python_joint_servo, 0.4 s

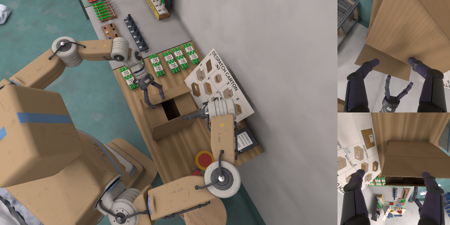R joints 118 40 -113 83 -66 26 -11, 493 -280 306, 17 29 -94, -86 51 0, 126, tips 0 -75 146, 0 74 146. L joints 91 3 -93 59 -51 35 -11, 439 -83 268, -18 -72 -67, 95 5 -31, 65, tips 0 41 146, 0 -41 146. Torso joints 537. Base. Camera 137 -320 1133, 31 17 -94, 58 -81 4
right.servo_j([2.055, 0.698, -1.976, 1.452, -1.158, 0.454, -0.198])
right.gripper.move(0.126)
right.move_thumb(0.000, -0.075, 0.146)
right.move_index(0.000, 0.074, 0.146)
left.servo_j([1.592, 0.057, -1.626, 1.023, -0.882, 0.616, -0.201])
left.gripper.move(0.065)
left.move_thumb(0.000, 0.041, 0.146)
left.move_index(0.000, -0.041, 0.146)
torso.move(0.537)
base.move(0.000, 0.000, 0.000)

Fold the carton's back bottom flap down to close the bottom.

right.servo_j([2.022, 0.617, -1.966, 1.385, -1.140, 0.453, -0.176])
right.move_thumb(0.000, -0.074, 0.146)
left.servo_j([1.590, 0.052, -1.631, 1.013, -0.882, 0.623, -0.202])
left.gripper.move(0.068)
left.move_thumb(0.000, 0.044, 0.146)
left.move_index(0.000, -0.040, 0.147)
base.move(0.000, 0.000, -0.001)
